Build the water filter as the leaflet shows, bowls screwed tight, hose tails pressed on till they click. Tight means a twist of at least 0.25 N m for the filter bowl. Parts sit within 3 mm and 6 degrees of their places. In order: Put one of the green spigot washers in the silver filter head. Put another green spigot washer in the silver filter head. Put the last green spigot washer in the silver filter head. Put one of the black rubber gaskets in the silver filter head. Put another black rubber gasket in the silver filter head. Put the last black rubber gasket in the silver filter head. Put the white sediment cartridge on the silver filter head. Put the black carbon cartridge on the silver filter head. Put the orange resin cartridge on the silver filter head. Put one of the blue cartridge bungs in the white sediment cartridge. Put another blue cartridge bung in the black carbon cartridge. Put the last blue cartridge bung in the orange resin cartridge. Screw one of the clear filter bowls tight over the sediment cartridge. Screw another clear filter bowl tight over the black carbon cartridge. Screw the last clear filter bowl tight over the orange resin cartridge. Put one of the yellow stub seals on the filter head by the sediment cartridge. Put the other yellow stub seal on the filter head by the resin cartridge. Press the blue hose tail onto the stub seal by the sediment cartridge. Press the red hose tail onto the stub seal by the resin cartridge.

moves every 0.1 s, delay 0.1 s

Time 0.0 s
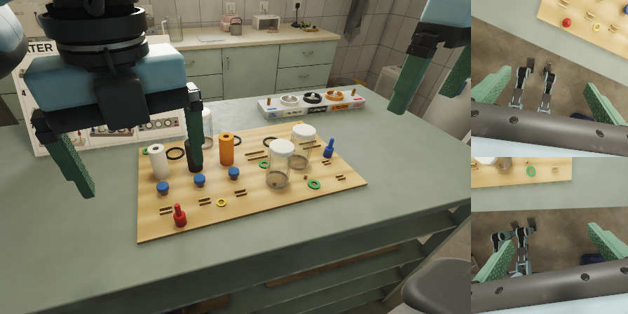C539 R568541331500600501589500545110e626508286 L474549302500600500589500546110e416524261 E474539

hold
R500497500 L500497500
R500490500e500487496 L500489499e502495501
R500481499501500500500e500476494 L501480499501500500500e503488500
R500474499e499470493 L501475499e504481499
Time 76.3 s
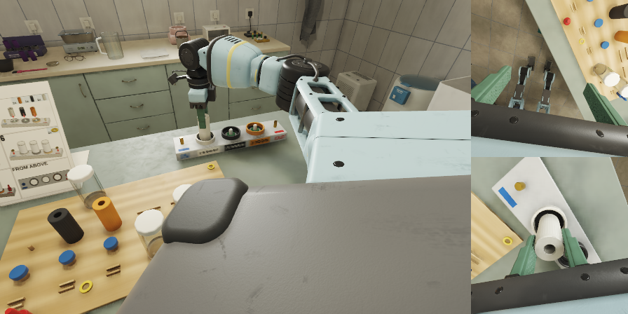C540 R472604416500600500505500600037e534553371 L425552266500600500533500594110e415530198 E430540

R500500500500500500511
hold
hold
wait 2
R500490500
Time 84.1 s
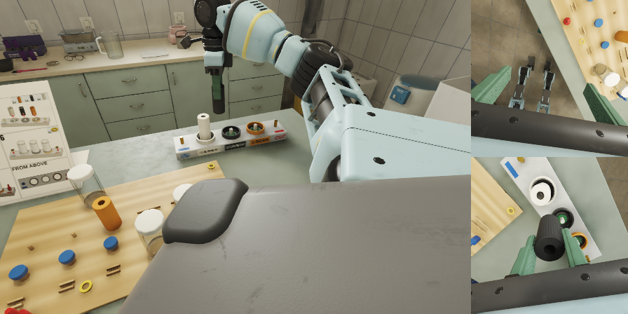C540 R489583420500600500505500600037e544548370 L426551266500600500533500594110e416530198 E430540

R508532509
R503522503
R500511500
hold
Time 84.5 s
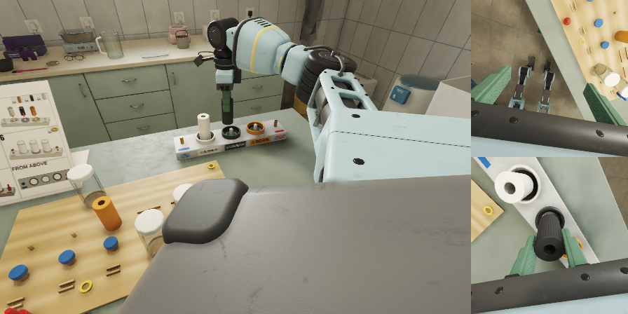C540 R492595424500600500505500600037e546549370 L426551266500600500533500594110e416530198 E430540

hold
hold
R505504499
R509509498
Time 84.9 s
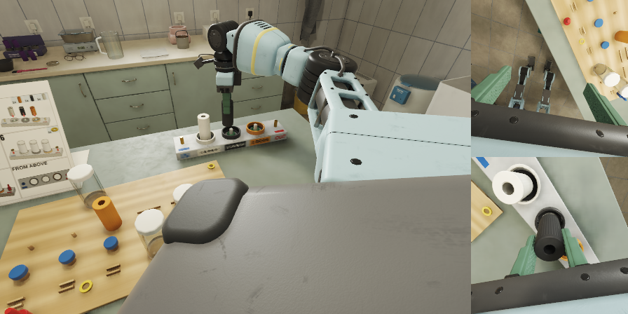C540 R492596424500600500505500600037e547549370 L426551266500600500533500594110e416530198 E430540

R507511498
R503511499
R501511500
R500510500
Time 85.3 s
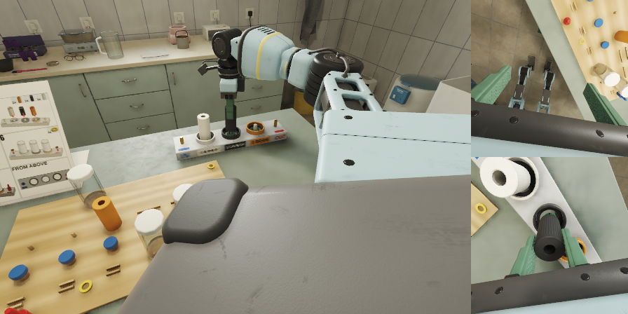C540 R494601423500600500505500600037e549550369 L426551266500600500533500594110e416530198 E430540

R500509500
R500508500
hold
R500501500
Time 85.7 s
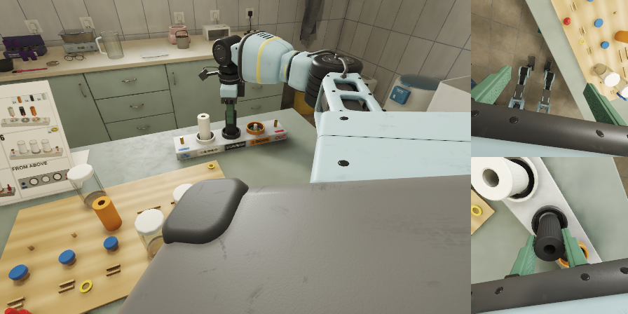C540 R494604423500600500505500600037e549550369 L426551266500600500533500594110e416530198 E430540

hold
hold
R500500500500500500514
R500500500500500500511
hold
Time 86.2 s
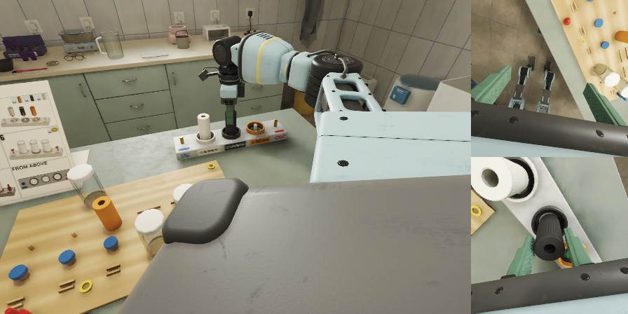C540 R494604423500600500505500600049e549550369 L426551266500600500533500594110e416530198 E430540

hold
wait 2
R500490500
R498479499
R492472491
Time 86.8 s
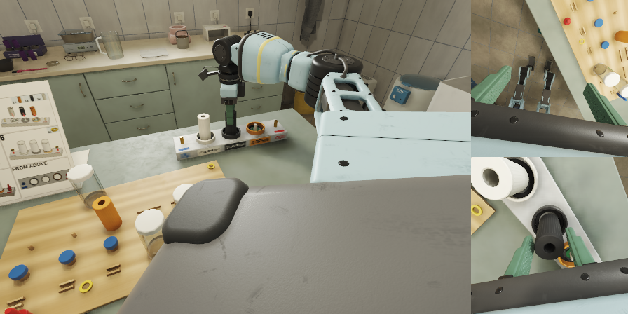C540 R494601423500600500505500600048e549550369 L426551266500600500533500594110e416530198 E430540

R484471480
R476478470
R469488463499500500506
R467495460
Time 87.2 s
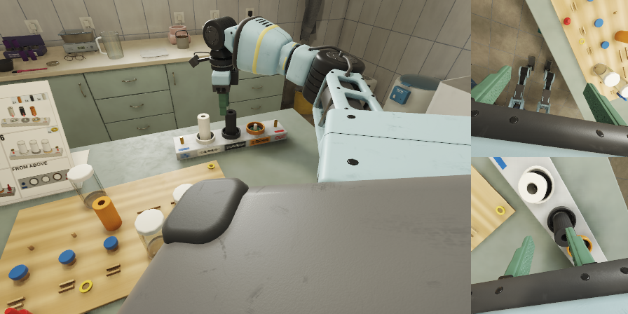C540 R486591413500600501505499600048e548549370 L426551266500600500533500594110e416530198 E430540

R466498459
R467499459500500500500e487499503
R467499459e484497503
R466500459
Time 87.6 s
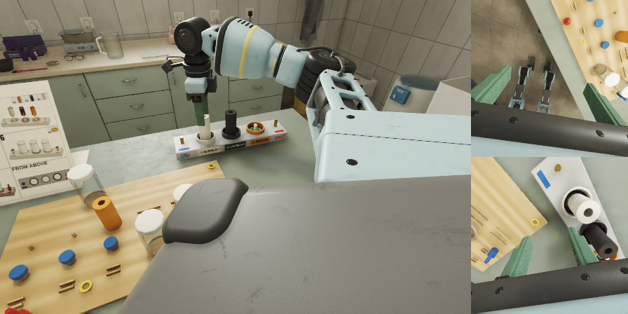C540 R472590395500600500505500600054e542549370 L425552266500600500533500594110e416530198 E430540

R466502459
R466502458
R467502458
R467503459
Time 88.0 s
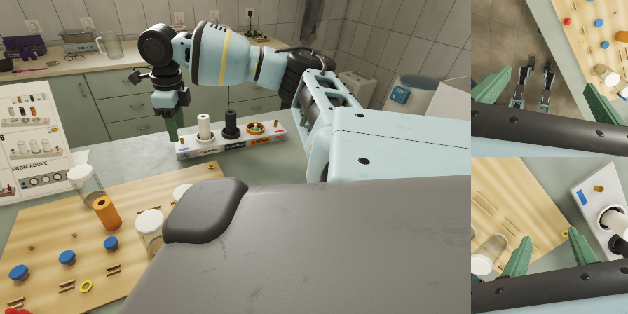C540 R457590376500600500505500600054e531549371 L426552266500600500533500594110e416530198 E430540

R467504459
R467504459e464500496
R467505459e462499494
R467505459e461501492
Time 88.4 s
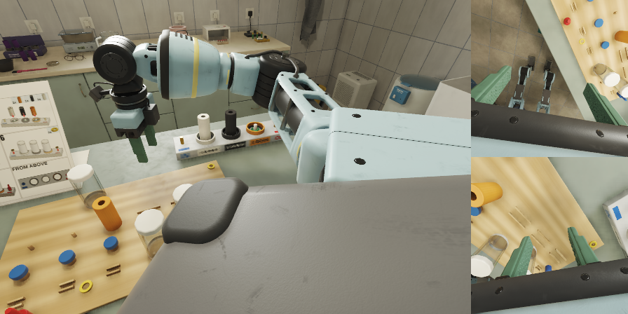C540 R443592357500600500505500600054e515550369 L425552266500600500533500594110e416530198 E430540

R467507459e461503490
R468507461
R472508465
R481510476500500500500
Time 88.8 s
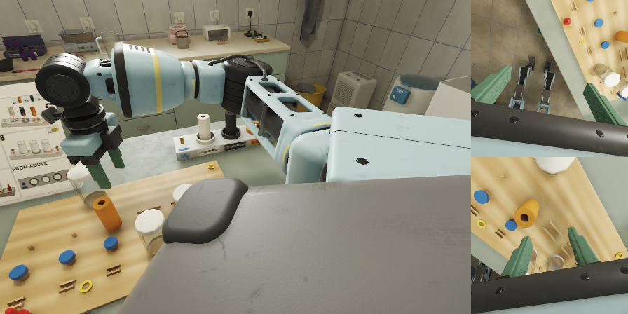C540 R429595339500600500505500600054e499552364 L425552266500600500533500594110e416530198 E430540

R490511488
R497508495
hold
hold
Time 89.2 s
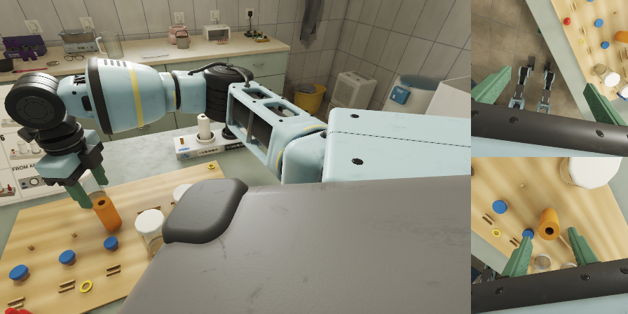C540 R425599334500600500505500600054e496553362 L425552266500600500533500594110e416530198 E430540

hold
R500508500
R501518500
R501525500
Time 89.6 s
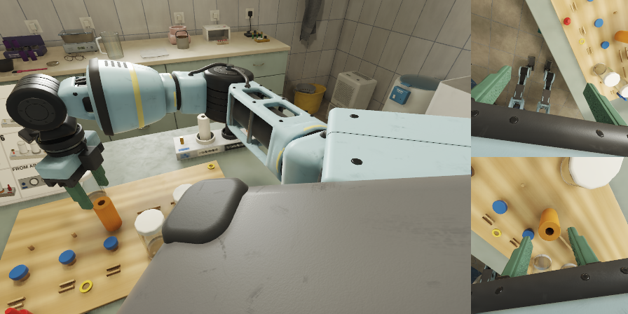C540 R425601334500600500505500600054e496555362 L425552266500600500533500594110e416530198 E430540

R501527500
R501522500
R500514500
R500507500
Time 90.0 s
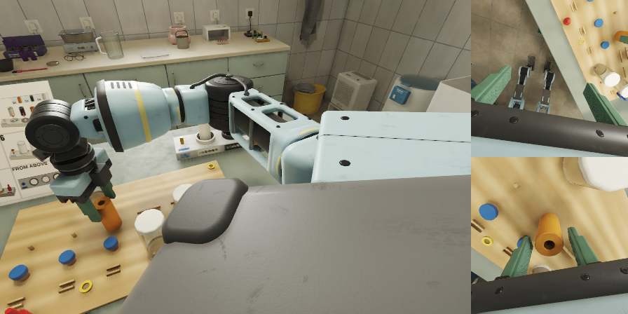C540 R425611334500600500505500600054e497559362 L425552266500600500533500594110e416530198 E430540

Re499497500
hold
R500499500500500501475
hold
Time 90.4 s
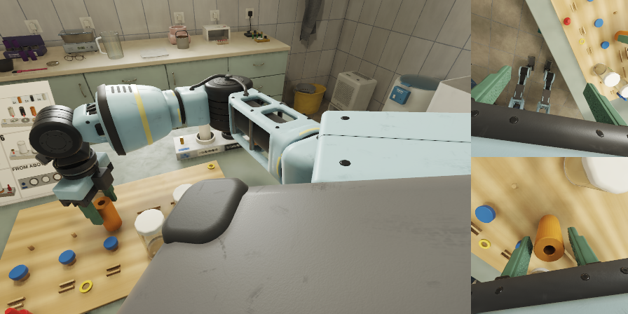C540 R425612334500600500505500600054e497558362 L425552266500600500533500594110e416530198 E430540

hold
hold
hold
hold
R500490500
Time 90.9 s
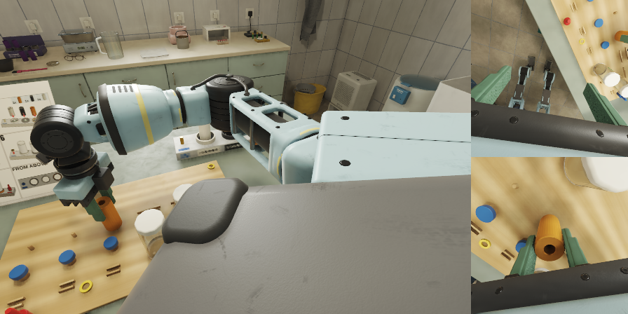C540 R425612334499600500505500600037e497558362 L425552266500600500533500594110e416530198 E430540

R501480501
R509472510
R519469521
R527472529
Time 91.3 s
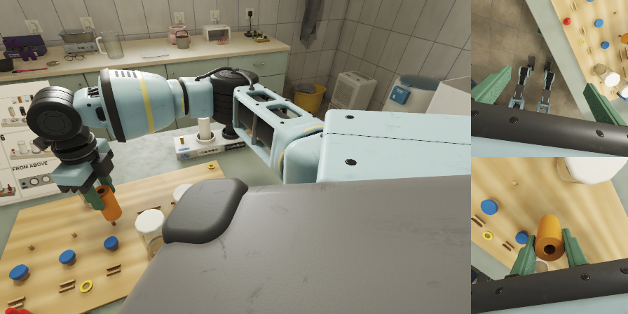C540 R430601339499600500505500600037e502554365 L425552266500600500533500594110e416530198 E430540

R530476533
R532479535500500499500
R533481536
R533483535e536491506
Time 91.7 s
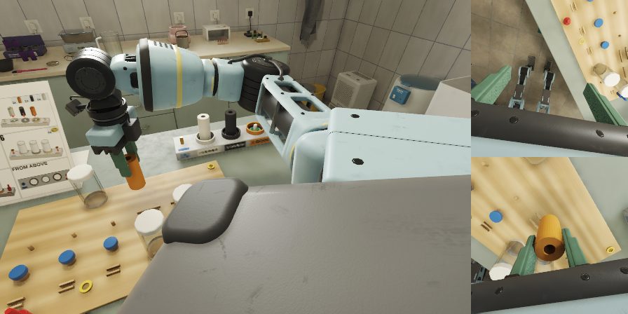C540 R443592354500600500505500600037e518551369 L425552266500600500533500594110e416530198 E430540

R534484536
R534484537
R534485536
R534486536
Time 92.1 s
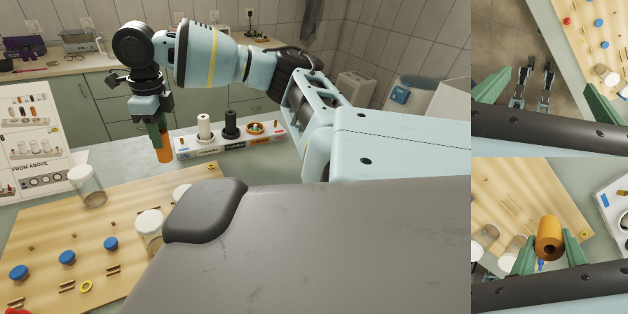C540 R458585370500600500505500600037e533548371 L425552266500600500533500594110e416530198 E430540

R534487537
R534488537
R535489537
R535490537
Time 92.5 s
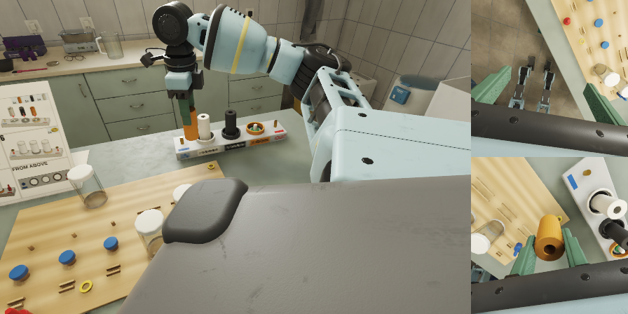C540 R473579387500600500505500600037e545548370 L425552266500600500533500594110e416530198 E430540

R535491537
R535492537
R535494537
R535496538500500499500
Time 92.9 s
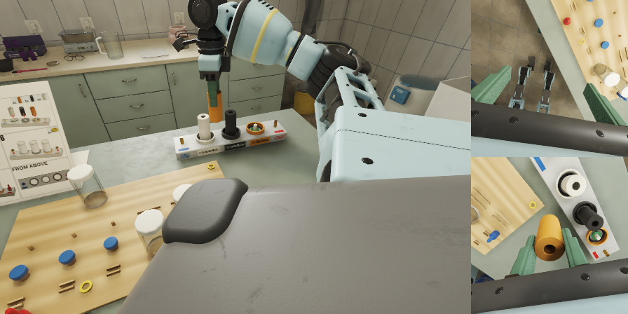C540 R489576404500600500505500600037e552547369 L425552266500600500533500594110e416530198 E430540

R535498537
R535501537
R535505537
R533513536
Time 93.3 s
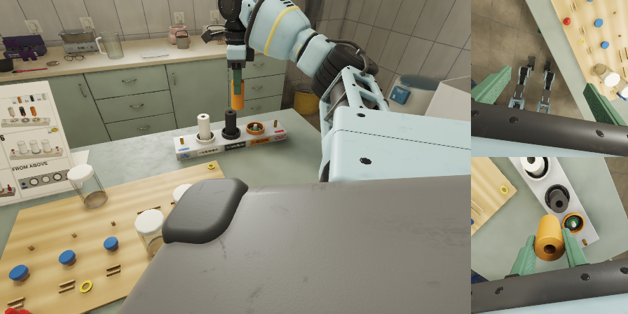C540 R504576421500600500505500600037e553547368 L425552266500600500533500594110e416530198 E430540

R529522532
R519532521
R509538510
R502532504
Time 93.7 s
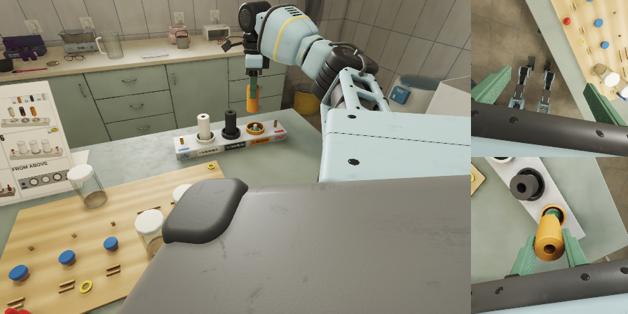C540 R513589431501600500505500600037e554548368 L425552266500600500533500594110e416530198 E430540

R500522501
R500511500
hold
hold
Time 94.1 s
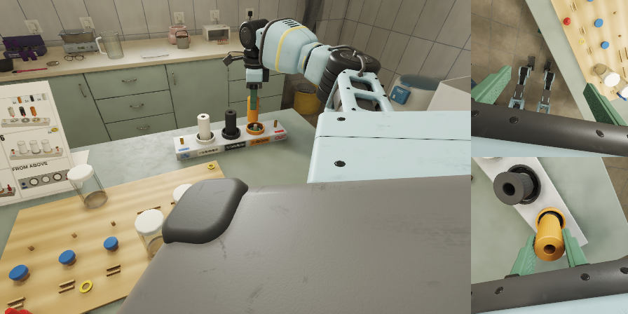C540 R513595431500600500505500600037e555548368 L425552266500600500533500594110e416530198 E430540

hold
R505504499
R509509499500500501500
R508511500
R503511500
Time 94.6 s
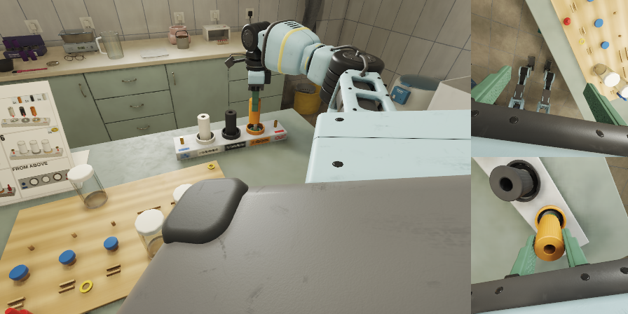C540 R515598431500600500505500600037e558548367 L425552266500600500533500594110e416530198 E430540

R500511500
R499510500
R500509500
R500508500
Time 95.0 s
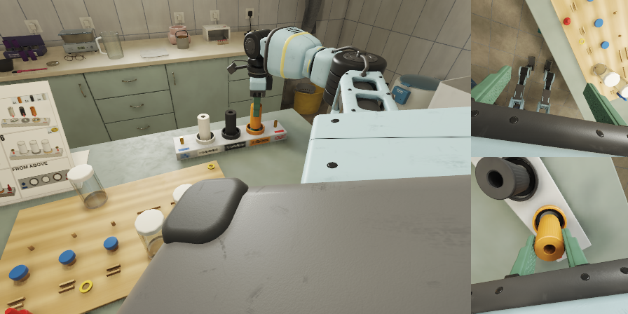C540 R516603431500600500505500600037e558548367 L425552266500600500533500594110e416530198 E430540

hold
R500501500
hold
hold
R500500500500500500514
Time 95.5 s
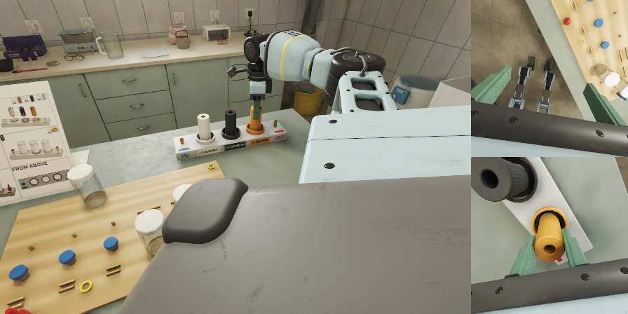C540 R516605431500600500505500600037e558548367 L425552266500600500533500594110e416530198 E430540

R500500500500500500511
hold
hold
hold
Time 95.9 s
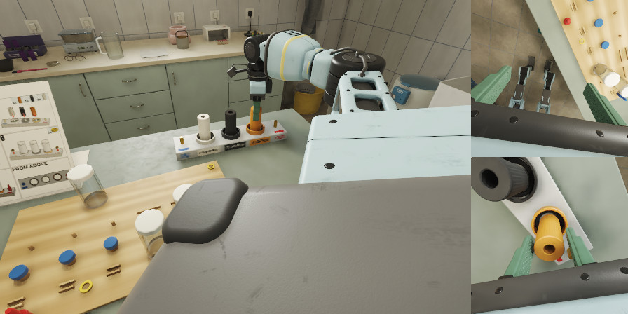C540 R516605431500600500505500600048e558548367 L425552266500600500533500594110e416530198 E430540

hold
R500490500
R499478499
R494468494
R488463488
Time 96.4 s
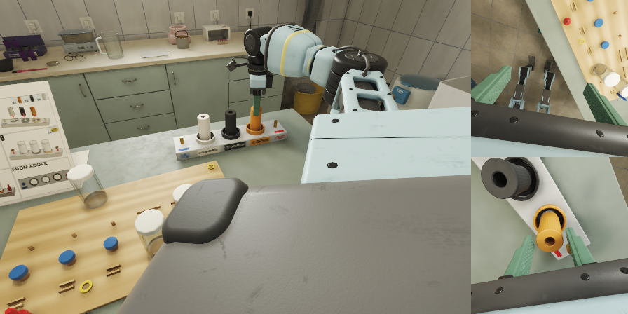C540 R515596430499600500505500600048e558548367 L425552266500600500533500594110e416530198 E430540

R478469478
R468480469500500499494
R464488465
R463493463
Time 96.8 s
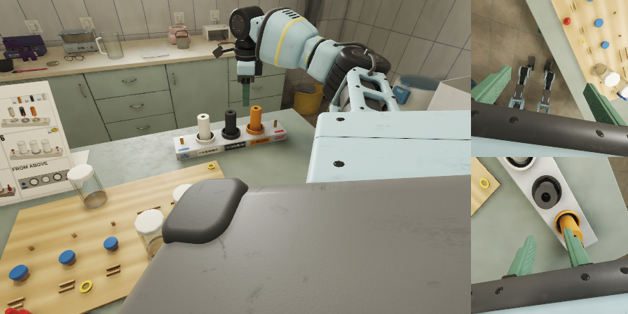C540 R503586418500600501505499600042e558547367 L425552266500600500533500594110e416530198 E430540

R462497463
R462499463
R463501462
R463502462
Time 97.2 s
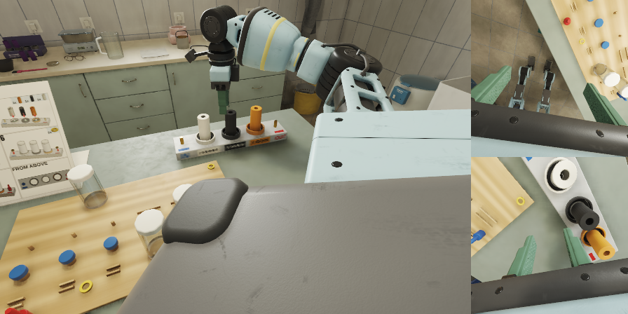C540 R486585401500600501505499600042e554548368 L425552266500600500533500594110e416530198 E430540

R462503463
R462504463
R463505463e475503505
R463506463e472501504
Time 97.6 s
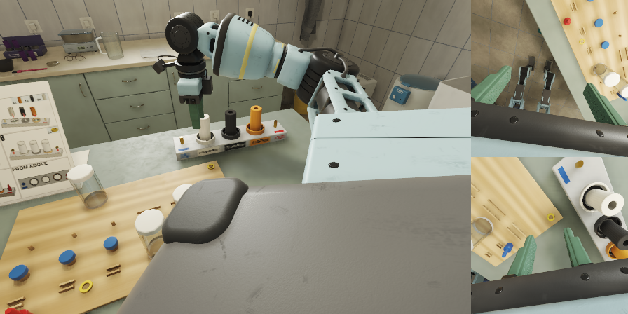C540 R470586384501600500505500600042e543550370 L425552266500600500533500594110e416530198 E430540

R463506463
R463507463
R463507463
R463507463
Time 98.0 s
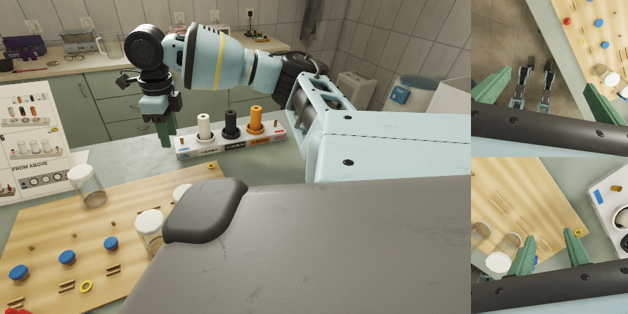C540 R454589367500600500505500600042e529552371 L425552266500600500533500594110e416530198 E430540

R463507462
R463508463
R463509463
R464510463e460504489
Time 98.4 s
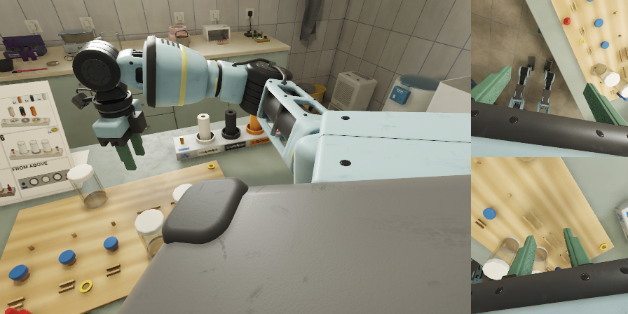C540 R438593350500600500505500600042e510555368 L425552266500600500533500594110e416530198 E430540

R464510463e459503486
R463509463e459504483
R463510463e459505480
R464511463e460505478
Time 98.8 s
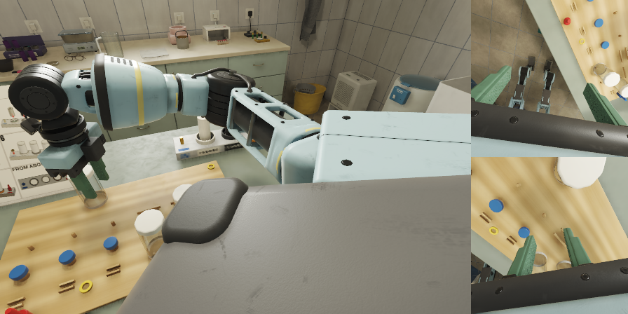C540 R422597333501600500505500600042e492557360 L425552266500600500533500594110e416530198 E430540

R465511463e461505475
R464510464e462504472
R464511464e463503469
R465513464501500500500e466504467
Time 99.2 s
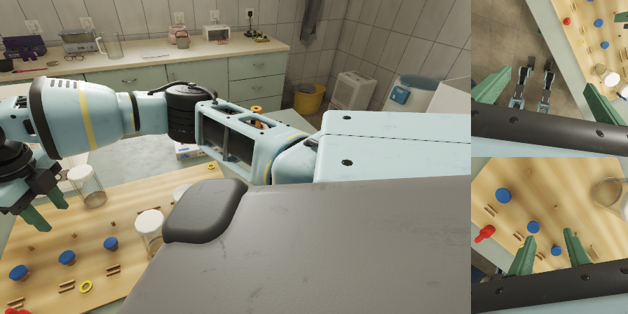C540 R406602317501600499505500600042e475559347 L425552266500600500533500594110e416530198 E430540

R466513466e468503465
R470514469e473503467
R479513478
R489511489
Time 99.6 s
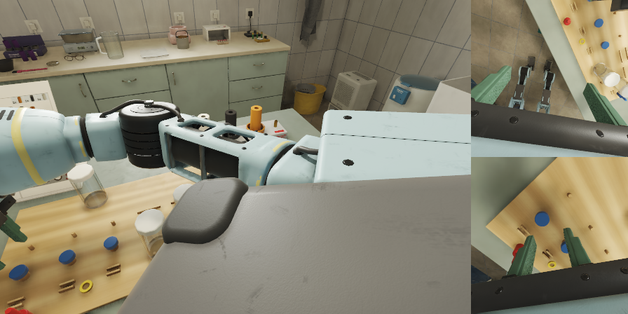C540 R394607304501600500505500600042e464560333 L426552266500600500533500594110e416530198 E430540

R496507496
hold
hold
hold
R500507501
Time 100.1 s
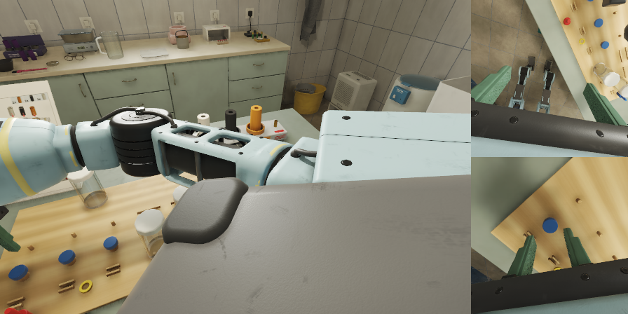C540 R392609302501600500505500600042e463561332 L426551266500600500533500594110e416530198 E430540

R500515501
R501521501500500501500
R500522501
R500518501
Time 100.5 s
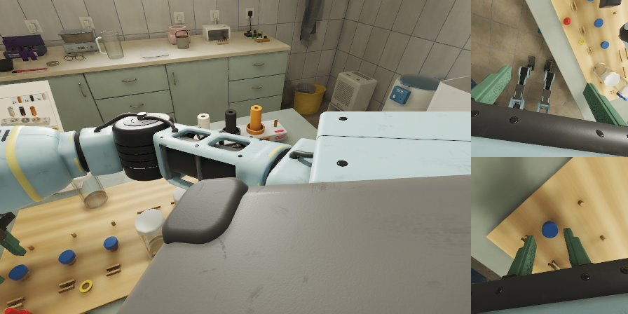C540 R392616303500600500505500600042e464565332 L426552266500600500533500594110e416530198 E430540

R500512500
R500506500
hold
hold
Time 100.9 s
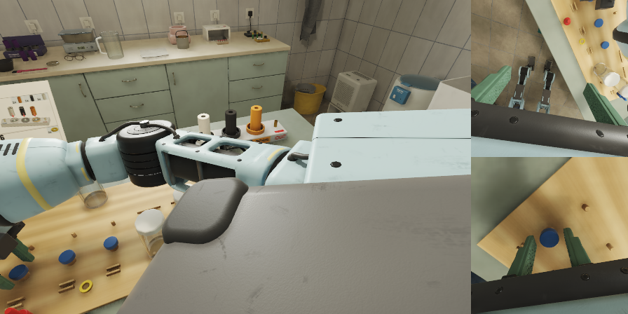C540 R392621303500600500505500600042e464567331 L426552266500600500533500594110e416530198 E430540

R500500500499500500478
hold
hold
hold
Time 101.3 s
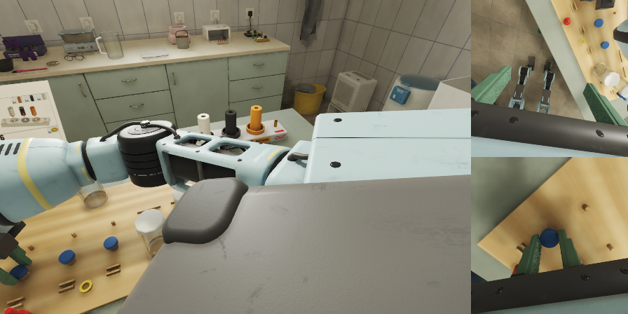C540 R392621303500600499505501600026e464567332 L426552266500600500533500594110e416530198 E430540

hold
R500500500501500500493
R500500500501500500504
R500500500500500500500
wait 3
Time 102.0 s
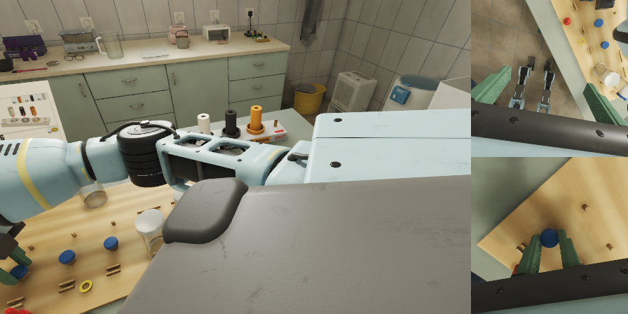C540 R392621303500600500505500600026e464567332 L426552266500600500533500594110e416530198 E430540

R500490500
R502479502
R510473514
R519474527e518486527
